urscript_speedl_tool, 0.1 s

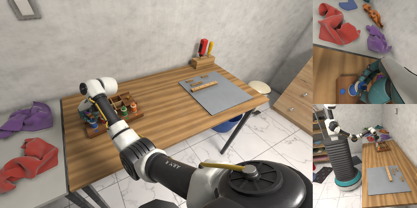R -302 566 465, -2 100 -1, -100 -2 5, 16, tips 15 30 124, 24 60 125, 6 62 125, -10 43 56, -22 42 51. Base. Head -37 43. Camera 1453, 1 70 71, 100 -2 0

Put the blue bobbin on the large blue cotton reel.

speedl(in_tool([0.004, 0.005, -0.059, 0.00, 0.00, 0.00]), a=5)
rq_move(171)
set_thumb([0.005, -0.058, 0.001])
set_index([0.004, 0.075, 0.001])
set_middle([0.000, 0.065, 0.003])
set_ring([0.003, -0.005, 0.015])
set_little([0.000, 0.000, 0.000])
set_base([0.000, 0.000, 0.00])
set_head([0.00, 0.00])
